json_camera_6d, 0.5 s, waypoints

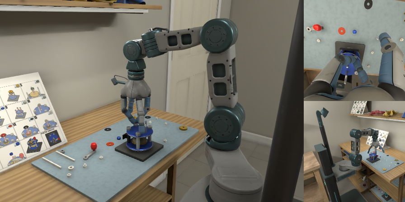R -61 69 1006, -3 94 33, 96 -7 28, 0, tips 0 -8 158, 99 0 155, 0 8 158, -97 0 156. Base. Camera 507, 2 -95 -32
{"arm": {"position": [-0.061, 0.069, 1.006], "rotation": [-0.282, -0.320, 0.904, 0.959, -0.068, 0.275], "gripper": 0.000, "thumb": [0.000, -0.008, 0.158], "index": [0.099, 0.000, 0.155], "middle": [0.000, 0.008, 0.158], "ring": [-0.097, 0.000, 0.156]}, "base": [0.000, 0.000, 0.000]}

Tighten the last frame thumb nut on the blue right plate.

{"arm": {"position": [-0.061, 0.071, 1.007], "rotation": [-0.197, -0.325, 0.925, 0.980, -0.040, 0.195], "gripper": 0.011, "thumb": [0.000, -0.015, 0.157], "index": [0.124, 0.000, 0.138], "middle": [0.000, 0.016, 0.157], "ring": [-0.123, 0.000, 0.140]}, "base": [0.000, 0.000, 0.000]}
